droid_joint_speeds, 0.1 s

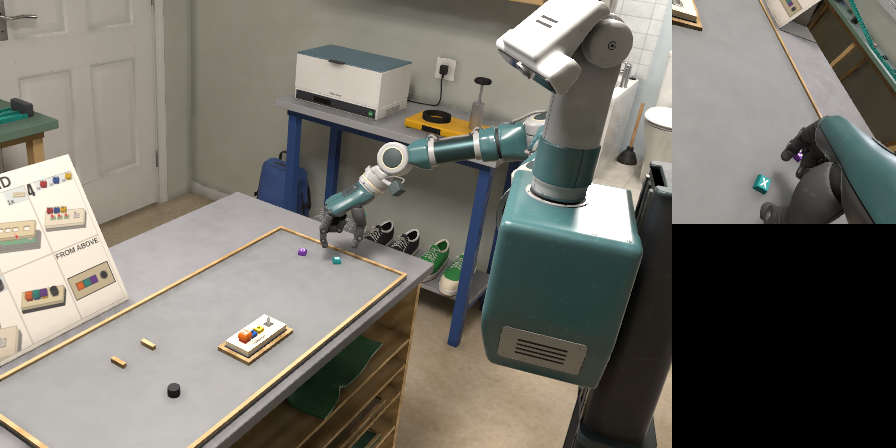R joints 79 93 -98 97 111 -38 -37, 457 -440 59, 2 1 -100, 89 46 2, 32, tips 15 14 124, 15 79 126, 6 43 74, -10 40 66, -21 39 60. Torso joints 659. Base. Camera 90 878 762, 25 -87 -43, -95 -31 8

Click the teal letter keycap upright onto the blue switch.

[-0.06, -0.07, -0.05, -0.06, 0.04, 0.10, -0.05, 0.73, 0.000, 0.020, 0.000, 0.000, -0.020, 0.000, 0.000, 0.000, 0.000, 0.000, 0.000, 0.000, 0.000, 0.000, 0.000, 0.000, 0.000, 0.000, 0.00]
